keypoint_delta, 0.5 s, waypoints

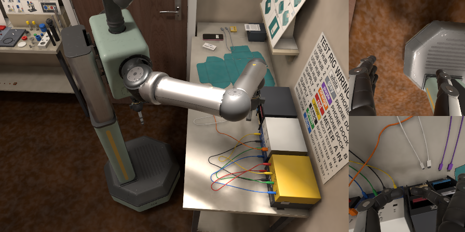R 333 954 753, 10 99 7, 21 -9 97, 14, tips 0 -16 129, 23 102 129, 0 15 131, -23 103 129. L -287 1421 1127, 0 100 0, 36 0 -93, 126, tips 0 76 145, 23 -74 147, 0 -74 147, -23 -74 147. Base. Camera 1891, -2 79 62, 100 2 0

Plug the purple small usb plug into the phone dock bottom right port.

R496515631511500501519498499t500500500i500500500m500500499r500499500 L500500500 B500500500
